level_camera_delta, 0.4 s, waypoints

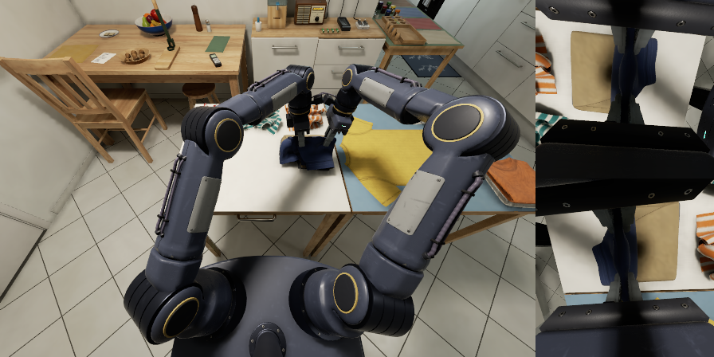R 212 515 507, -17 98 -10, 0 10 99, 10. L 122 515 506, 17 98 -10, 0 -10 -100, 11. Base. Head 0 56. Camera 1442, 0 83 56, 100 0 0

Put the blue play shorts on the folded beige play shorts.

R501524522505500500495 L500524523504500500495 B500500500
